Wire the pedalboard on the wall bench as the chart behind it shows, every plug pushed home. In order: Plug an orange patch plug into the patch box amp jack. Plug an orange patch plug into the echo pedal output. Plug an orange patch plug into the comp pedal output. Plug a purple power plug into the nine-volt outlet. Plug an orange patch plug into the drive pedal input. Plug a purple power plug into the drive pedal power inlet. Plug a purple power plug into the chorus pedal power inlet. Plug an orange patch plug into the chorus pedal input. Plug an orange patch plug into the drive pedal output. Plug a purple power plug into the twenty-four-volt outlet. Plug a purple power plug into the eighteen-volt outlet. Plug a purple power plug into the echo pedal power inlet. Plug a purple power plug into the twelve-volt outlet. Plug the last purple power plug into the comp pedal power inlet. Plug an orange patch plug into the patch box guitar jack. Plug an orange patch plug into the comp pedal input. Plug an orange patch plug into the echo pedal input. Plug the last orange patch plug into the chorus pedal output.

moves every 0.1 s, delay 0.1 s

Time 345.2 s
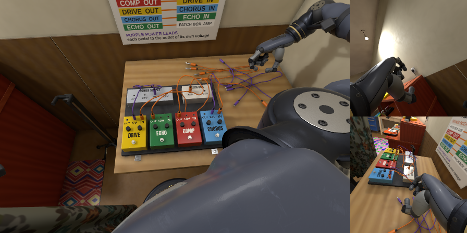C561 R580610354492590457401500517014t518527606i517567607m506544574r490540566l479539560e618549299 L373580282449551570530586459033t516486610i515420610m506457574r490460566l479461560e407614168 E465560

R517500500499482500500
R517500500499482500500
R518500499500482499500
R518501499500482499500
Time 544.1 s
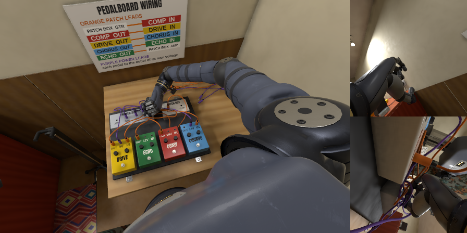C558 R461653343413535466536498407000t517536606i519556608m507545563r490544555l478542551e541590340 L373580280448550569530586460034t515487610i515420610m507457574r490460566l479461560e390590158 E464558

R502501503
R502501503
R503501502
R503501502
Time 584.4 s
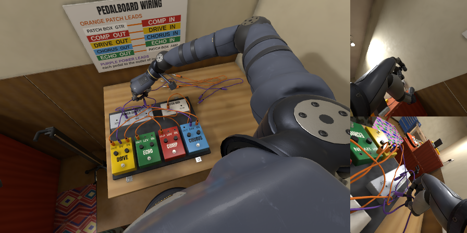C558 R458645358476597510419486444000t516541606i520549607m507545562r489543556l478542551e552562348 L373580280448550569530586460034t515487610i515420610m507457574r490460566l479461560e390590158 E464558

R496477504500505500500
R494478506500508500500
R493479508500510500500
R493479509500511500500
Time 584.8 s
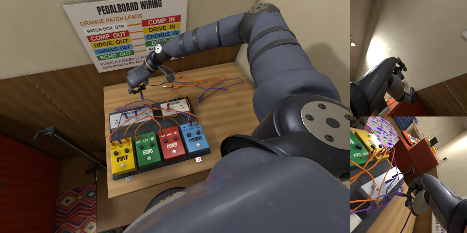C558 R457637360477597512415486450000t516541606i520549607m507545562r489543556l478542551e553557348 L373580280448550569530587460034t515487610i515420610m507457574r490460566l479461560e390590158 E464558

R493480509500511500500
R494484508500509500500
R495489506500507500500
R497494503
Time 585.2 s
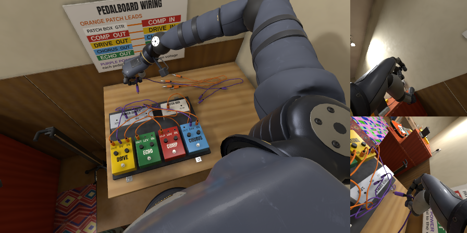C558 R453628365479597515408486465000t516541606i520549607m507545562r489543556l478542551e551547348 L373580280448550569530587460034t515487610i515420610m507457574r490460566l479461560e390590158 E464558

hold
hold
hold
hold
hold
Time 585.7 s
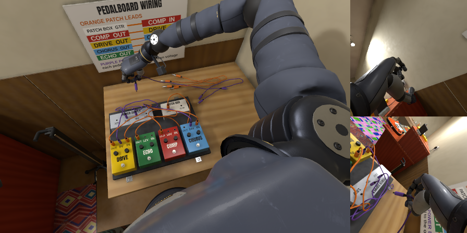C558 R453627365480597516407486466000t516541606i520549607m507545562r489543556l478542551e551547348 L373580280448550569530586460034t515487610i515420610m507457574r490460566l479461560e390590158 E464558

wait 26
R500504502497504500500
R499509506494507499500
R498514509491510499500
R497516510489512499500
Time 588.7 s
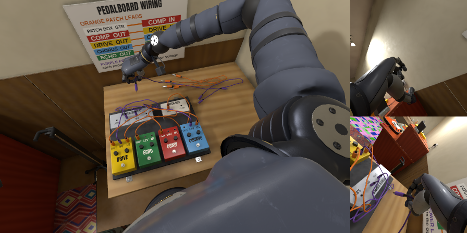C558 R453629367482598511405485474000t516541606i520549607m507545562r489543556l478542551e549549348 L373580280448550569530587460034t515487610i515420610m507457574r490460566l479461560e390590158 E464558

R498517511489513499500
R498516511489513499500
R498517511489513500500
R499517511489513499500
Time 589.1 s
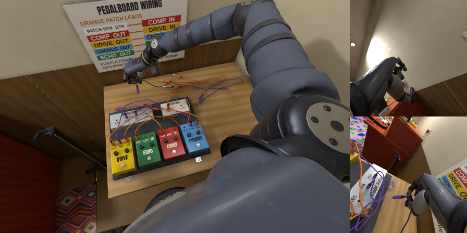C558 R452636370484599499402484493000t516541606i520549607m507545562r489543556l478542551e546553349 L373580280448550569530586460034t515487610i515420610m507457574r490460566l479461560e390590158 E464558

R499518511489514499500
R498517511489514499500
R499517511489513499500
R498517511490513499500
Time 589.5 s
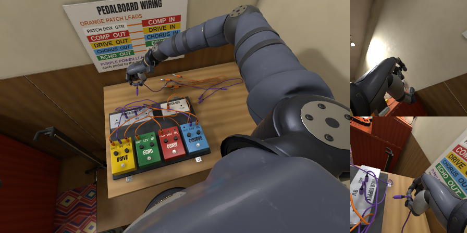C558 R451644374484598485402487516000t516541606i520549607m507545562r489543556l478542551e542559349 L373580280448550569530586460034t515487610i515420610m507457574r490460566l479461560e390590158 E464558

R498518511490513499500
R499517510489513499500
R499517511489513500500
R499519511489513500500
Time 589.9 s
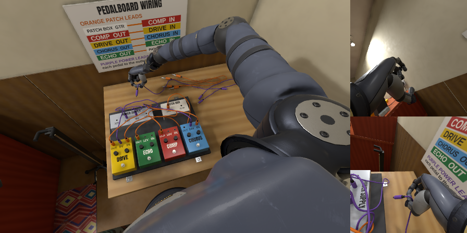C558 R450651379482594472407493537000t516541606i520549607m507545562r489543556l478542551e537566348 L373580280448550569530586460034t515487610i515420610m507457574r490460566l479461560e390590158 E464558

R501524510491511499500
R501527509494508499500
R503530509
R504531508499501500500
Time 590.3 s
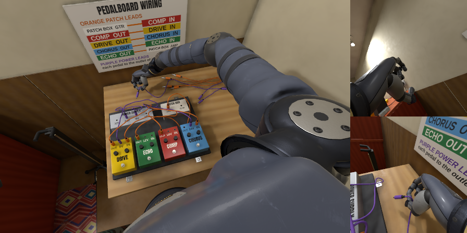C558 R450663383477590463415500552000t516541606i520549607m507545562r489543556l478542551e529579344 L373580280448550569530586460034t515487610i515420610m507457574r490460566l479461560e390590158 E464558

R504526506
R503518504
R502509502
hold
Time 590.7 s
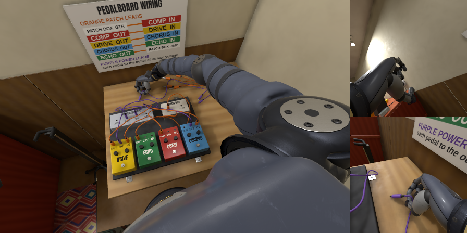C558 R452672386477590462415500553000t516541606i520549607m507545562r489543556l478542551e522588339 L373580280448550569530586460034t515487610i515420610m507457574r490460566l479461560e390590158 E464558

hold
hold
hold
hold
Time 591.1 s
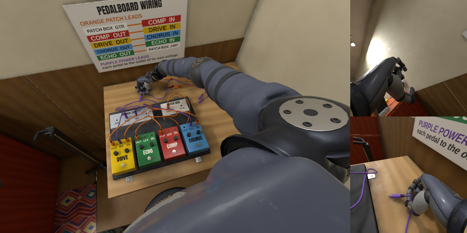C558 R452673386477590462415500553000t516541606i520549607m507545562r489543556l478542551e522589338 L373580280448550569530587460034t515487610i515420610m507457574r490460566l479461560e390590158 E464558

R500499501501500500500t505519487i504483486
R499499501t503512492i502491491m500499503r500499502l501499502
Rt502499499i499506498m500499506r501499504
R500500500t502489501i498515500m499499510r501498508l501496506
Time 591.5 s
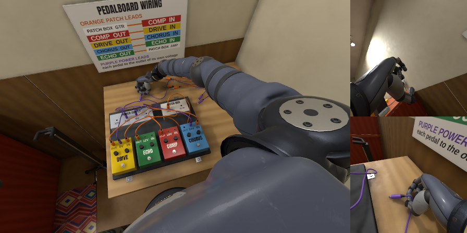C558 R452673386477590463415500553000t516541606i520549607m507545563r489543556l478542552e522588338 L373580280448550569530587460034t515487610i515420610m507457574r490460566l479461560e390590158 E464558

Rt502486503i498515501m499500507r500499505l501498506
Rt501486503m500500505
Rt500491500m500500502r500500502l500500503
R500499500m500500502r500500502
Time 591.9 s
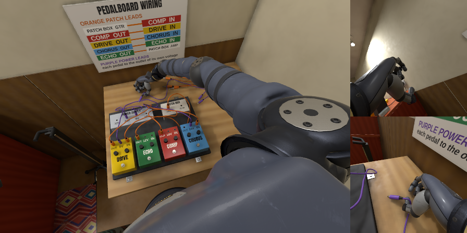C558 R452673386477590463415500553011t518529608i518564607m506544572r490541563l479539558e522588338 L373580280448550569530586460034t515487610i515420610m507457574r490460566l479461560e390590158 E464558

R500496500r500500502
R500491500t500500499m500500501r500500502
R500484500t500502499
R500477500t500503499
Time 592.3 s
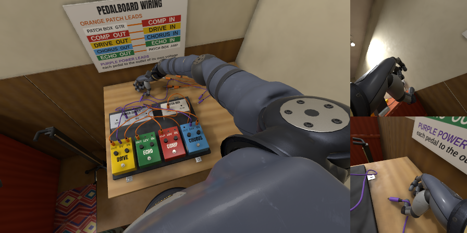C558 R452671386477590463415500553016t518524607i518565607m506544574r490541565l479539560e524586340 L373580280448550569530586460034t515487610i515420610m507457574r490460566l479461560e391590158 E464558

R501475501
R502477501t500502500
R501486500t499502500
hold
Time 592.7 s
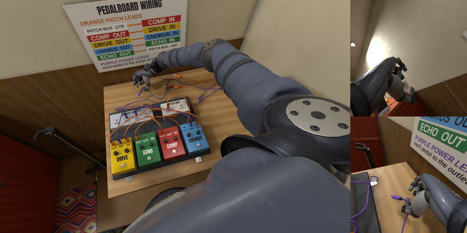C558 R452661386477590463415500553012t518527606i518565607m506544574r490541566l479539560e530577345 L373580280448550569530587460034t515487610i515420610m507457574r490460566l479461560e390590158 E464558

R500500500t499502500
hold
Rt500501501
hold
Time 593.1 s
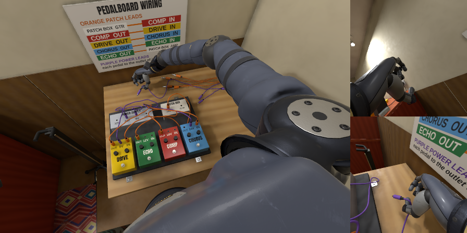C558 R452660386477590463415500553010t517529606i518565607m506544574r490541566l479539560e531576345 L373580280448550569530586460034t515487610i515420610m507457574r490460566l479461560e391590158 E464558

hold
hold
hold
hold
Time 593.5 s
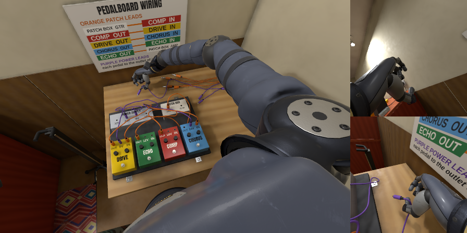C558 R452660386477590463415500553010t517530607i518565607m506544574r490541566l479539560e530576345 L373580280448550569530586460034t515487610i515420610m507457574r490460566l479461560e390590158 E464558

Rt501499500
hold
R500501500t500494500i499504500
R500506500t498485501i498513500
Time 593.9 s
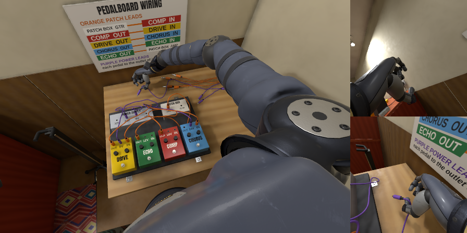C558 R452660386477590463415500553012t518528607i518566607m506544574r490541566l479539560e530576345 L373580280448550569530587460034t515487610i515420610m507457574r490460566l479461560e390590158 E464558

R500511499t496479508i497520512
R500515499t496473515i498518518
R499516499t500476514
R499516499t502492509
